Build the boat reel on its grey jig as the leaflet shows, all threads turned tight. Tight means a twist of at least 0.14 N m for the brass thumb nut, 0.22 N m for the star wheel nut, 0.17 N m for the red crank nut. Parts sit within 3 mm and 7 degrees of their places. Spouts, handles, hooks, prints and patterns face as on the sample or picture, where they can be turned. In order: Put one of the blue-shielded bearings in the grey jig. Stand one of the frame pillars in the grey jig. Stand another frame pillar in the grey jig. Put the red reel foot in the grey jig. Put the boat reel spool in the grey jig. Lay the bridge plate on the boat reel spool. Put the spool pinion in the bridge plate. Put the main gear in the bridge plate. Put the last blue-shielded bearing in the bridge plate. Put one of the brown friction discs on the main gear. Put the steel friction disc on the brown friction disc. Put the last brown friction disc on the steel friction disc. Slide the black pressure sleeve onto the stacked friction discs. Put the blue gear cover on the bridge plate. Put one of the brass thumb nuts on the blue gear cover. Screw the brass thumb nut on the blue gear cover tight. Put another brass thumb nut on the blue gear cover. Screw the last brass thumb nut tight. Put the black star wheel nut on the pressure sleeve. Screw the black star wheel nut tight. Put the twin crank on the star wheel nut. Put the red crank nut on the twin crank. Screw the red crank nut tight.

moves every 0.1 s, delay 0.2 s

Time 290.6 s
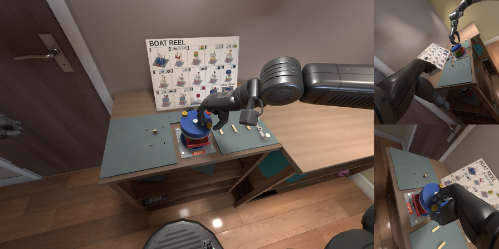C549 R520583319498600504407497538025t515527624i524567625m506567625r490540566l478539560e617531281 L397569283540586531431550447096t515512623i521394624m504394625r487393622l472396602e367549183 E487540

R500499501501451498500
R500500500502447498500
R500500501502443498500
R500499500501442498500e463501533
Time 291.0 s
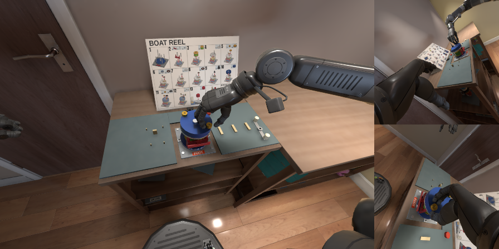C549 R521583319499600505401499484025t515527624i524567625m506567625r490540566l479539560e612535289 L397569283540586531431550447096t515512623i521394624m504394625r487393622l472396602e367549183 E487540

R500499500501441497500
R500499500501442497500e455496530
R500500500502442497500
R500499500502441497500e454496523
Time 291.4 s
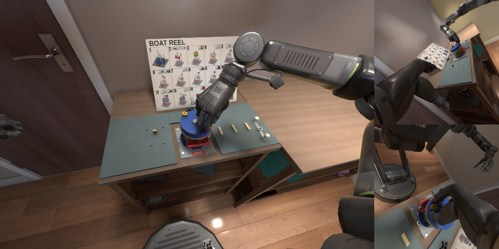C549 R520583319498600505448503415025t515527624i524567625m506567625r490540566l479539560e597536301 L397569283540587531431550447096t515512623i521394624m504394625r487393622l472396602e367549183 E487540

R500499500502446497500t500503501i500495500m500495500
R500499500501455498500e466493512
R501500499501468498500t500504500i500495500m500495500
R502499499501484499500t500505500i500494500m500495500e489493502
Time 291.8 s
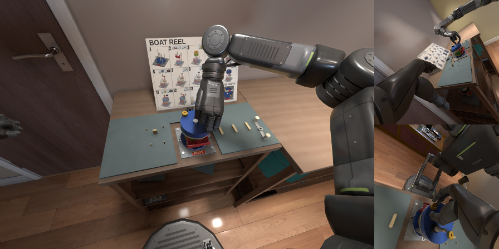C549 R520583319497600504516505401020t515528625i524564626m506563625r490540566l479539560e582534308 L397569283540586531431550447096t515512623i521394624m504394625r487393622l472396602e368549183 E487540

Rt500505500i500499500m500498500
Rt500505500m500501500
R501500501t500504499i499496499m500497499
R501500500500501500500t501511496i498490497m500493497r500500498l500501498
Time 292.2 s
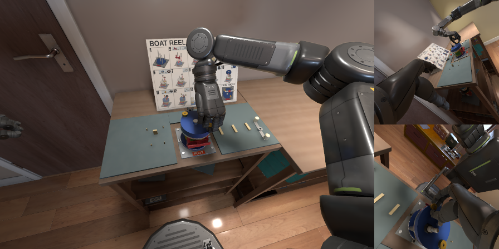C549 R520583319498600504530505405014t515532625i524563626m506561626r490540566l479539560e579533309 L397569284540586531431550447096t515512623i521394624m504394625r487393622l472396602e367549183 E487540

R501500500500511501500t502518493i498486496m500488495r500500497l501500497
R502499500500524501500t502521492i498486495m499488495l501501497e515501495
R502499500500539502500r500500497l501501497
R502499500499548502500r500500497e533500486
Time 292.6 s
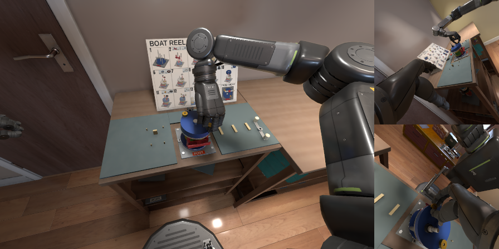C549 R520583319498600504522505403011t515534624i525560626m507560625r490540564l479539557e582534309 L397569284540586531432550447096t515512623i521394624m504394625r487393622l472396602e368549183 E487540

R502499500499554503500r500500497l500500498
R502499499499556503500t505520492r500500497l500500498e544500476
R502499499499557503500
R501499499499557503500r500501497l500501498e544501470
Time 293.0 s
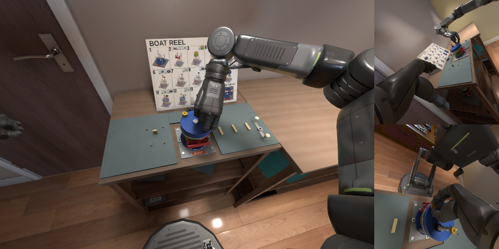C549 R520583319498600505461504408009t513535624i525559625m505559625r490540560l479540554e595534302 L397569284540586531431550447096t515512623i521394624m504394625r487393622l472396602e367549183 E487540

R501499499499557503500
R501499498500556504500t504514495i497491497m501493497l500501498e536498466
R501499498499554504500t504513496r499501499
R501499498499550503500t504514495r499501499e522490472
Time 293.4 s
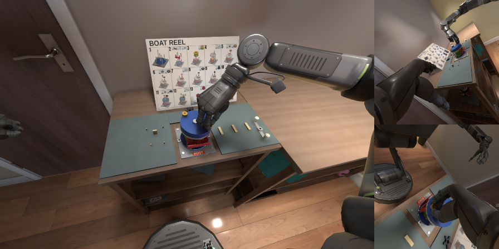C549 R520584320499600505408501460009t514535624i525559625m505558625r491541557l479541552e610534290 L397569284540586531431550447096t515512623i521394624m504394625r487393622l472396602e367549183 E487540

R500499498499547503500t505517494i497489496m499492496
R500499498499545502500t505519493m499490495r500501499e507484484
R500499498499543502500t505520492i497488495
R500499499499542502500e498490498
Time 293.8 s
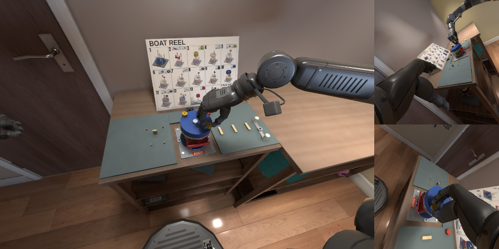C549 R520583319498600505405496532009t514534624i524559625m505559625r490542556l478542551e617530281 L397569284540586531431550447096t515512623i521394624m504394625r487393622l472396602e367549183 E487540

R500499499499542502500e494501508
R500499499499545502500e487507519
R500499499499549502500
R499499500499552502500t508519493m500489495
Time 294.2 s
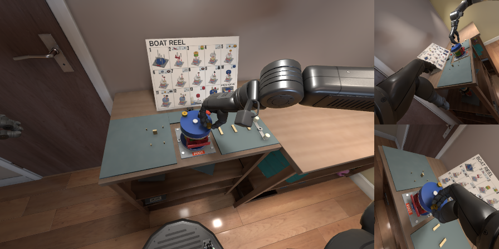C549 R520583319497600504437495577009t513535623i524559625m505559625r490543556l478542551e615530283 L397569284540587531431550447096t515512623i521394624m504394625r487393622l472396602e367549183 E487540

R499499500499555502500
R499499500499554501500e445472532
R500499500499548501500e447470523
R500499500500536500500
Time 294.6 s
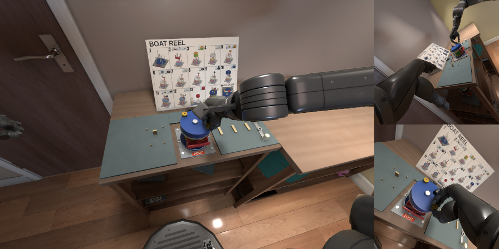C549 R520583319497600504492495600009t512535623i524559625m506560625r490543556l478542551e600523295 L397569284540587531431550447096t515512623i521394624m504394625r487393622l472396602e367549183 E487540

R501498500500520500500t510519493i498489496m500488494
hold
hold
Rt512520493m499487494
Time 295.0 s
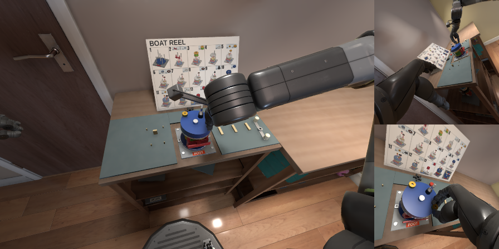C549 R520583319497600505532496595009t511535623i525558625m506560625r490543556l478542551e590517298 L397569284540586531432550447096t515512623i521394624m504394625r487393622l472396602e367549183 E487540

hold
R501499499500501500500
Rt508513496i498493498m500491496
Rt502503499i499498499m500498499
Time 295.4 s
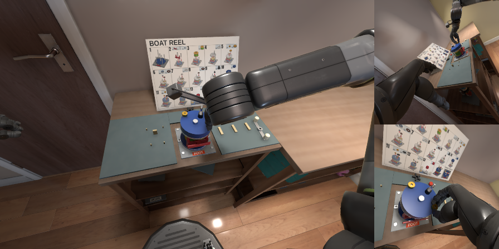C549 R520583319498600505532496595009t512535623i525558625m506560625r490543556l478542551e590517298 L397569283540586531431550447096t515512623i521394624m504394625r487393622l472396602e367549183 E487540

Rt500499500i500501500m500501500
R501499500t500498500i500501500m500501500
R501499500t501498500i500502500m500501500
Rt501498500i500502500m500502500
Rt502494500i500507499m500506499r500499502l500499501
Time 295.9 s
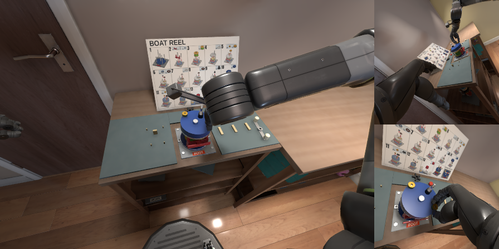C549 R520583319498600505533496594014t511532623i525560625m506563626r490543556l478542551e589517298 L397569284540586531432550447096t515512623i521394624m504394625r487393622l472396602e367549183 E487540

Rt502494501i499508500m500505500r500497503l501497503
Rt502496501i499505500r500498506l500498505
Rt502498501r500499504l500499503
R501498499r500500503l500500502
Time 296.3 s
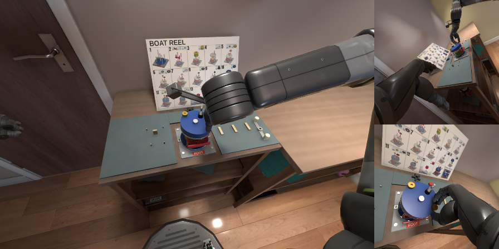C549 R520583319498600505533496594026t514526624i524568625m506568625r490540561l478539555e589517298 L397569284540586531431550447096t515512623i521394624m504394625r487393622l472396602e367549183 E487540

R501494499r500500502l501500502
R501490499r500500502
R501489500r500500502
R501491500r500500502l500500502
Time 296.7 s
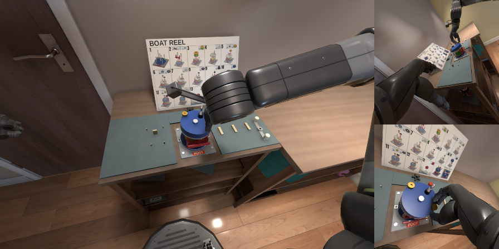C549 R520581318498600505533496594027t515526625i524568625m506568626r490540563l479539557e590516298 L397569284540586531431550447096t515512623i521394624m504394625r487393622l472396602e367549183 E487540

Rr500500502
Rr500500502l500500502
hold
hold
